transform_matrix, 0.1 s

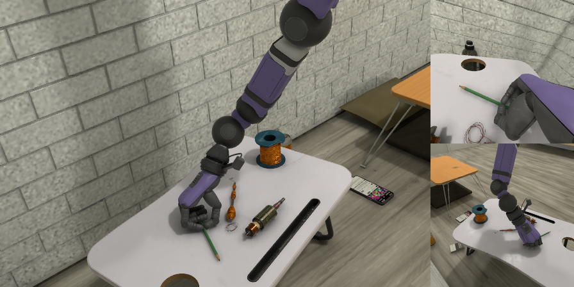R 180 282 262, -38 12 -92, 31 95 0, 0, tips 18 38 104, 19 54 103, 6 36 86, -9 31 78, -18 32 70. Base. Camera -483 680 997, 69 -48 -54, -62 -78 -10
matrix: -0.872 0.305 -0.382 0.180 0.278 0.952 0.125 0.282 0.402 0.002 -0.916 0.262; gripper: 0.000; thumb: 0.018 0.038 0.104; index: 0.019 0.054 0.103; middle: 0.006 0.036 0.086; ring: -0.009 0.031 0.078; little: -0.018 0.032 0.070
base: 0.000 0.000 0.000

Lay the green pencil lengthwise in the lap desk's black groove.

matrix: -0.872 0.305 -0.383 0.180 0.278 0.952 0.125 0.282 0.403 0.003 -0.915 0.265; thumb: 0.018 0.039 0.102; index: 0.020 0.051 0.101; middle: 0.006 0.034 0.082; ring: -0.009 0.030 0.074; little: -0.017 0.031 0.067
